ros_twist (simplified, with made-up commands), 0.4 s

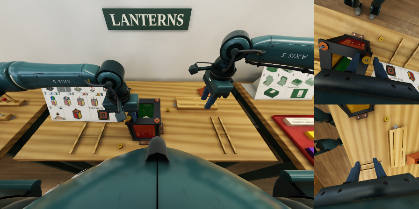R 399 -199 251, 0 0 -100, 100 0 0, 38. L 352 120 198, 2 0 -100, -5 100 0, 40. Base. Head 0 49. Camera 108 0 563, 66 0 -75, 0 -100 0

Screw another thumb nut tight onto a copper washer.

right_twist: {linear: {x: 0.000, y: 0.000, z: 0.000}, angular: {x: 0.00, y: 0.00, z: 0.00}}
right_gripper: {position: 0.038}
left_twist: {linear: {x: -0.001, y: 0.000, z: 0.026}, angular: {x: 0.00, y: 0.00, z: 0.01}}
left_gripper: {position: 0.040}
cmd_vel: {linear: {x: 0.000, y: 0.000}, angular: {z: 0.000}}
head: {pan: 0.00, tilt: 0.00}
